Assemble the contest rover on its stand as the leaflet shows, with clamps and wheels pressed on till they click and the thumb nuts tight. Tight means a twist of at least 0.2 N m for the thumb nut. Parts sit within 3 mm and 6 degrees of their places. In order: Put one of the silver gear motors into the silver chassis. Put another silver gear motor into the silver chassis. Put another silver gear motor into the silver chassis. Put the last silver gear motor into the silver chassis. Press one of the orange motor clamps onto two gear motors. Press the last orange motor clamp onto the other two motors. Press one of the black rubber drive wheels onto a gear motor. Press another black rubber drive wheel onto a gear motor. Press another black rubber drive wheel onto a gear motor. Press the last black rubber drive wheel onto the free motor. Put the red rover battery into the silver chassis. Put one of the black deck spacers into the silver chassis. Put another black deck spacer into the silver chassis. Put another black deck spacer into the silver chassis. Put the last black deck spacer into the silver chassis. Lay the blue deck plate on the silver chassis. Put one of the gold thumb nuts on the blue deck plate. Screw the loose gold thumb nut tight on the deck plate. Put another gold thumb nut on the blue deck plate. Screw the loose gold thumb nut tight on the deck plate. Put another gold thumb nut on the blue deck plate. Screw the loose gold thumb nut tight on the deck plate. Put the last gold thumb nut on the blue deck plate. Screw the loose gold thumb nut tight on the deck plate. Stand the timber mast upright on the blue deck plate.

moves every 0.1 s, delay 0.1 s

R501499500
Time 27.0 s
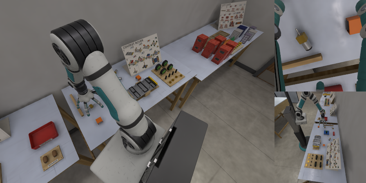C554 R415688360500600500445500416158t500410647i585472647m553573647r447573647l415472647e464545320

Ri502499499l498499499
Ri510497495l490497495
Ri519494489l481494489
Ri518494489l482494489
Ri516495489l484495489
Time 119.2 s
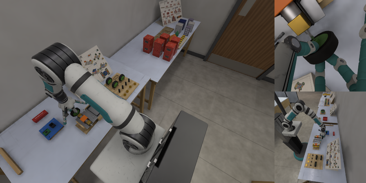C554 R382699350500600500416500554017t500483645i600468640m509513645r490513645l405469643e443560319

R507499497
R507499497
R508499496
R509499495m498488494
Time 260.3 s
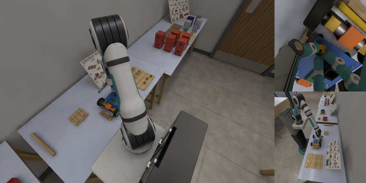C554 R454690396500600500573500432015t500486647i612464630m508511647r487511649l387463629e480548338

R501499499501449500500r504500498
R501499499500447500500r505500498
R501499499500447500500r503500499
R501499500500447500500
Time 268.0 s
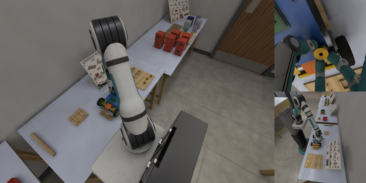C554 R454693396500600500537500593023t500481647i612463629m512516647r489515647l387463629e479550339

Rt500506497i499500500m497495497r504495497l501501501
Rt500514491i497501503m492489492r509489492l504501503
Rt500521486i494502505m488484488r513483487l506502506
R500499499500502500500i494502505l506502505
R500498499500510500500i494502505m489485489l506502505
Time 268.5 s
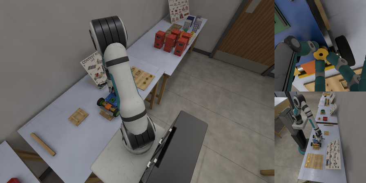C554 R454694395500600500538500592019t500483645i607465634m511515646r489514646l392465634e479550340

R501498500500518500500t500519488i494502505r513485489l506502505
R501498500500520500500i494502504l506502505
R500498499501520500500t500515491i494502504m489489491r509487491l506502504
R500498499501521500500t500512493i494502504m489492493r506488493
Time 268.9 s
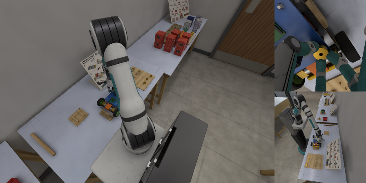C554 R454694395500600500563500578019t500483645i600467639m513513646r492515646l399467639e479550339

R500498500500521501500t500513493i494502504
R500498500500520501500i494502504l504501502
R501498500500518500500t500513493i496501502l505502503
R501498499500510500500m489492493r506488493l505502503
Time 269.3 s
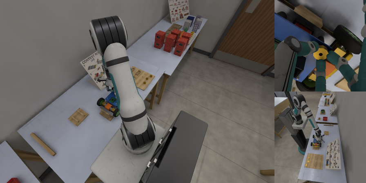C554 R454694396500600500583500556019t500483645i594469643m512513646r491514646l404469642e479550340

R501498499500503500500t500515491m488491492r507487492l505502502
Rt500517490i498501501m486490491r508485490
Rt500519488m485488489r509483489l503501501
Ri498501501
Ri498501501l501500501
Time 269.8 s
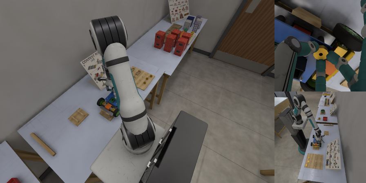C554 R454694395500600500584500554019t500483645i590471645m512513646r491514646l410471645e479550339

Rm484488489
R501497499
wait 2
R501497499500509500500
R501497499500517500500
R501497499501520500500
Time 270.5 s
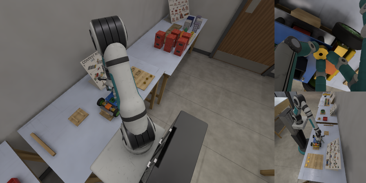C554 R454694395500600500590500543019t500483645i590471645m512513646r491515646l410471645e479549339

R501498499501519500500t501518489i499500500m483489489r508482489
R501498499500511500500
R501497499500504500500
hold
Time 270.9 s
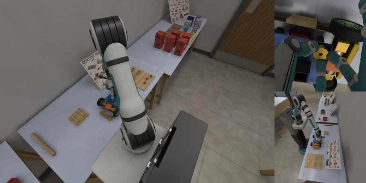C554 R454694395500600500596500527019t500483645i589471645m513513646r491514646l410471645e479549339

Rt501518489m482490489r507482489l501500500
R501498499500501500500
R501498499500506500500t501518489m481490489
R501498499500512500500t501518489
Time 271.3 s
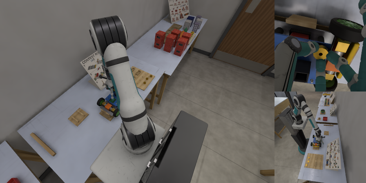C554 R454694395500600500597500524019t500483645i589471645m512513646r491514646l411471645e479549339

R501498499500515500500t501518489
R501498499501514500500t501518489
R501498499501509500500t501518489m481491489
R501498499500503500500t501518489
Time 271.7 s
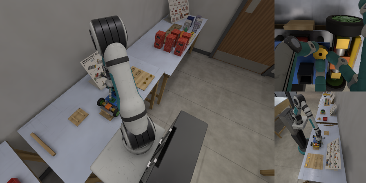C554 R454694395500600500600500506018t500483645i589471645m512513646r491514646l411471645e479549339

Rt501518489
Rt502518489
Rt501514492m489490492r506486492
Rt500505498m495497498r502495498
Rt500499500m500501500r500501500
R501498499
Rt500500499m500501499r499500499
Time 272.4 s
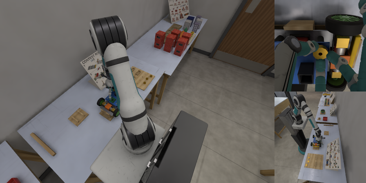C554 R454693395500600500600500506022t500481646i589471645m513514646r490515647l411471645e479549339

Rt500500499m500501499r499500499
Rt500498499m501502499r498502499
Rm501502500r498502500
R501499499500497500500
R500499499500479500500t500499501i509497495r498502501l491497495
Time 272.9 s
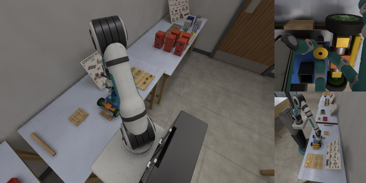C554 R454693395500600500600500507027t500479645i589471645m514517646r488517646l411471645e479549339

R500499499500460500500t500499501i515495491m500502501l487496492
R501499500500452500500t500499501i516495490l487496492
R501499500500450500500i514496490l488496492
R501499499500450500500t500499500i509497493r499501500l491497494
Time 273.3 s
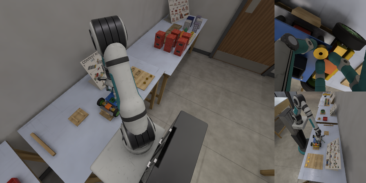C554 R454693396500600500574500568029t500477646i606466635m514518646r487518646l397467637e479549339

R501499499500454500500i507498495l493497494
R501499499500471500500l494498495
hold
Ri501500499
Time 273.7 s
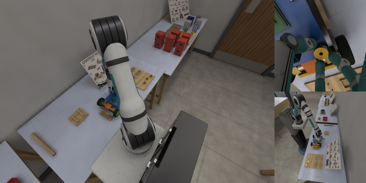C554 R454693395500600500537500593030t500477646i611464631m514518646r486519646l388464630e479549339

Rm500501500
Rt500502500m498498500r502498500
Rt500504500m497496500r503496500
hold
Rt500504501m497496500r503496500
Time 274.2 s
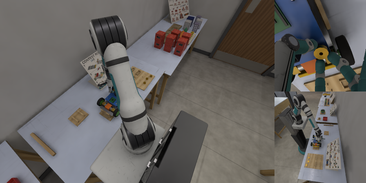C554 R454693395500600500537500593024t500480646i611464631m512516647r488516647l387463629e479549339

Rt500504501m500500499r503496500
Rt500500499m499498499r501499499
Rt500508494i500500499m494492495r505493495l502501502
Rt500515490i497501502m490486491r509488491l505502505
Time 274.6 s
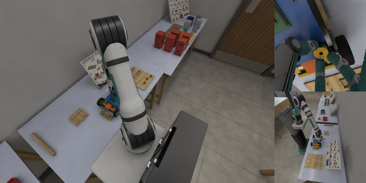C554 R454693395500600500537500593022t500481646i611464631m512516647r489515647l388464630e479549339

Ri494502505m491487492l506502505
Ri494502505l506502505
R501499499500504500500t500514492i496501503m491487492r509489492l506502505
R501499499500512500500t500516491m489486491r511487491l506502505
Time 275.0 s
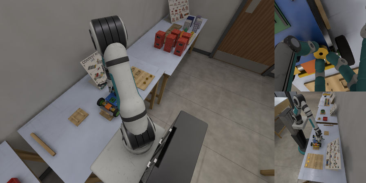C554 R454693395500600500540500592020t500483645i602467639m511515646r489514646l394466636e479549339

R500499499500519500500t500517489i499500501m488485489r511486490l506502505
R500499499500521500500t500519488m487484488r511485489l504501503
R501499499500520500500t500518489m486485488
R501500499500520500500t500516491m485486488r510484489
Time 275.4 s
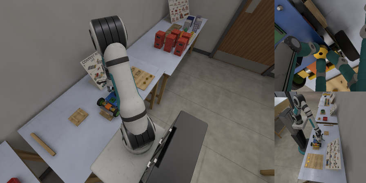C554 R454693396500600500565500576012t500488642i600467640m512511645r492512644l400467640e479549339

R501501499500521500500m488488491r508488492
R500502499500521500500
R500502499500516500500
R500502499500508500500
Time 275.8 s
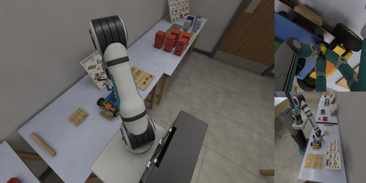C554 R454692396500600500583500555012t500487643i600467640m513510645r494511644l400467640e479549339

hold
hold
Rt500513491i499500500m488489491r506488492
Rt500508495i502499498m491493494r503493496l497499498
Rt500498500i507498494m497502499r497501500l496499497
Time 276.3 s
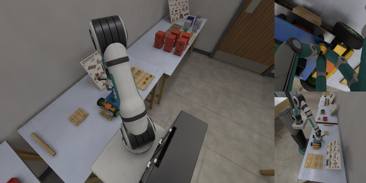C554 R454692396500600500584500554012t500487643i600467640m513510645r494511644l400467640e479549339

Rt500490503i513496490m502508502r492507503l490497492
Rt500488504m502509502r491508503
Rt500487505i507498494m502510503r492509504
Rt500491503r497504501l496499496
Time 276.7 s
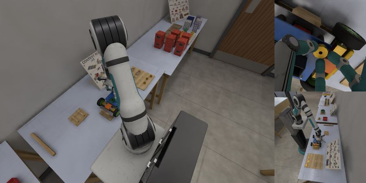C554 R454693396500600500585500553030t500477647i612464630m514518646r486518646l391465633e479549339

R501495499t500499500m500502500l496499496
R501489499m500499500r501499500
R501482499t500503499
R503480501500499500500t500500499m501501500r499501500
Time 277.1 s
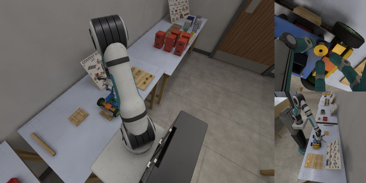C554 R454689395500600500584500554032t500475647i613464629m514519647r486519647l390465632e480547337

R514489508500492500500t500499500
R527500515500485500500
R539506522500479500500
R545507526500475500500
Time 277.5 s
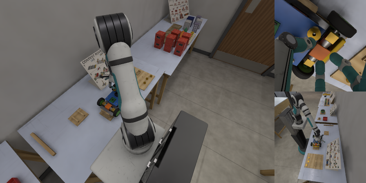C554 R464687402500600500572500570035t500475647i613464629m515521647r485520647l390465632e485547339

R548508527500473500500
R548508526500473500500
R548507527501473500500
R548507527501473500500
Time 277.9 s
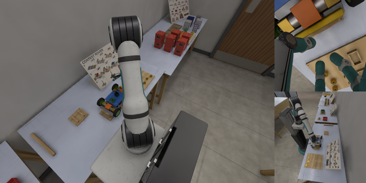C554 R485691414500600500538500592035t500474647i613464629m515521647r485521647l390465632e494552347

R547508526501473499500
R546510526501473499500
R543516524500475500500
R540523522500477500500
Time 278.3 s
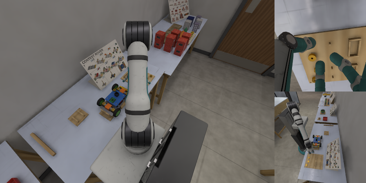C554 R505697426499600499499501600035t500474647i613464629m515521647r485521647l390465632e503560355

R534527519501480499500
R527527515501484499500
R519521510501489499500
R512514506501493500500
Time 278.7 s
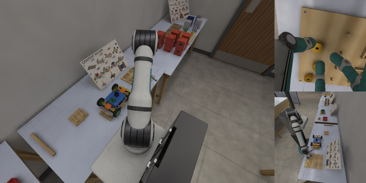C554 R517708433500600499475501597035t500474647i613464629m515521647r485521647l390465632e509571363

R506506502501496500500
R502501500
hold
hold
hold
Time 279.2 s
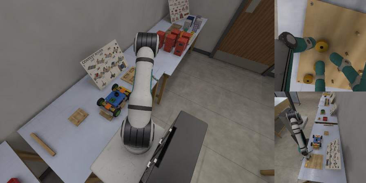C554 R519710434500600500471500596035t500474647i613464629m515521647r485521647l390465632e510573364

hold
R499500499
R498500499
hold
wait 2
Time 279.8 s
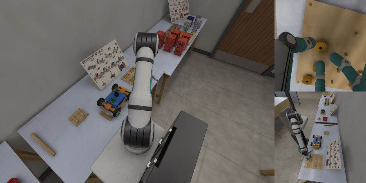C554 R518710434500600500471500596035t500474647i613464629m515521647r485521647l390465632e510573364

R500505499
R500510500t500502500m499498500r501499500
R500512500t500501500
R500510500t500505498i498501502m497496498r503496498l498499498
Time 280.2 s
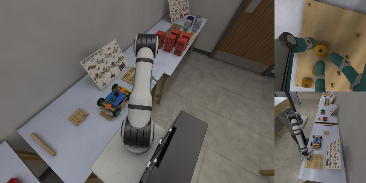C554 R518714434500600500471500596033t500476647i613464629m515520647r485520647l390465632e510576365

R500506499t500502500i500499500m498498500r502498500l497499497
Rt500503499i499500501m498498499r502498499
Rt500506497i496501504m496495497r503495497l500499500
Rt500501501i500500499m499499501r501499501l497499497
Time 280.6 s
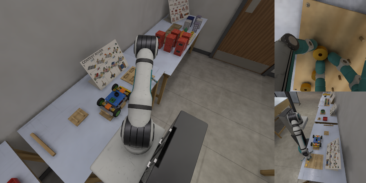C554 R518716434500600500471500596025t500480645i612464630m512517645r488517645l390465632e510577366

Rt500502501i501500499m499498501r501498501
Rt500499500m501500500r499501500
Rt500505497i497501503m497496497r502497497l501500500
Rt500509494i494502505m495493494r505494495l504501503
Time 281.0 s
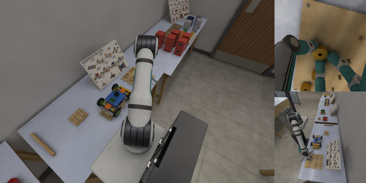C554 R518716434500600500471500596024t500480645i612464630m512516646r488516645l390465632e510577366

Ri494502505r505494496l506502505
Rt500509496i494502505m495493496r505494497l504501503
Rt500508496i494502505l503501502
Ri494502504
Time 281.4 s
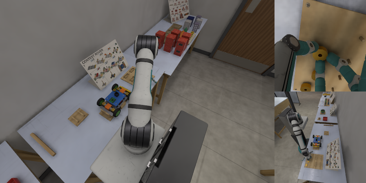C554 R518716434500600500471500596021t500482645i604466636m511516645r489515644l400467640e510577366

Ri494502504
Ri494502504l498499499
Ri493502504
R500494499i493502504
